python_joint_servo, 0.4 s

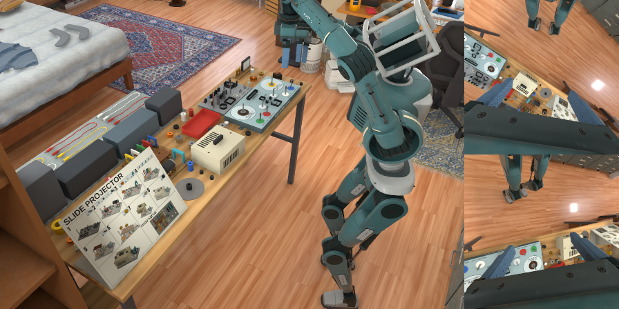R joints 72 81 -41 107 -57 105 -129, 353 -335 374, 1 47 -88, 24 85 46, 110. L joints 149 4 -118 55 150 -110 46, 414 39 580, 0 0 -100, 0 100 0, 110. Torso joints 453. Base. Camera 394 1247 1201, 13 -74 -67, -99 -16 -1
right.servo_j([1.255, 1.414, -0.716, 1.876, -0.999, 1.826, -2.248])
right.gripper.move(0.110)
left.servo_j([2.607, 0.068, -2.062, 0.960, 2.609, -1.915, 0.809])
left.gripper.move(0.110)
torso.move(0.453)
base.move(0.000, 0.000, 0.000)

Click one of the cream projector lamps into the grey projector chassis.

right.servo_j([1.581, 1.215, -1.064, 1.869, -1.069, 1.832, -2.203])
left.servo_j([2.605, 0.066, -2.058, 0.953, 2.607, -1.920, 0.810])
